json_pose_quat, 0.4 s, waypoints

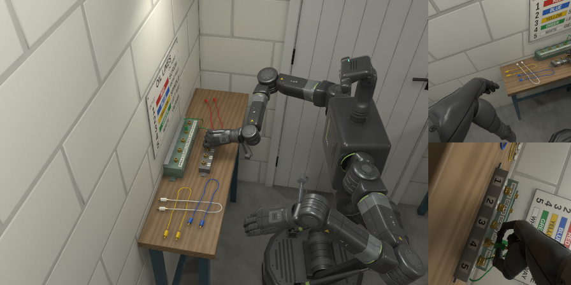R 568 -194 66, 56 -74 -38, 80 60 2, 1, tips 18 35 106, 25 59 108, 7 45 63, -10 43 55, -22 42 51. L 348 403 256, 0 -34 -94, -100 0 0, 96, tips 15 12 123, 21 -106 124, 4 -106 125, -13 -107 122, -28 -104 102. Base. Camera 475 1147 1296, 4 -73 -69, -100 -5 0
{"right": {"position": [0.568, -0.194, 0.066], "rotation": [0.503, 0.377, 0.739, -0.241], "gripper": 0.001, "thumb": [0.018, 0.035, 0.106], "index": [0.025, 0.059, 0.108], "middle": [0.007, 0.045, 0.063], "ring": [-0.010, 0.043, 0.055], "little": [-0.022, 0.042, 0.051]}, "left": {"position": [0.348, 0.403, 0.256], "rotation": [0.124, 0.695, -0.697, 0.123], "gripper": 0.096, "thumb": [0.015, 0.012, 0.123], "index": [0.021, -0.106, 0.124], "middle": [0.004, -0.106, 0.125], "ring": [-0.013, -0.107, 0.122], "little": [-0.028, -0.104, 0.102]}, "base": [0.000, 0.000, 0.000]}

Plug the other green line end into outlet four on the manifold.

{"right": {"position": [0.566, -0.195, 0.060], "rotation": [0.501, 0.376, 0.740, -0.243], "gripper": 0.000, "thumb": [0.021, 0.054, 0.095], "index": [0.023, 0.040, 0.096], "middle": [0.007, 0.045, 0.062], "ring": [-0.010, 0.043, 0.056], "little": [-0.022, 0.042, 0.050]}, "left": {"position": [0.347, 0.402, 0.256]}}
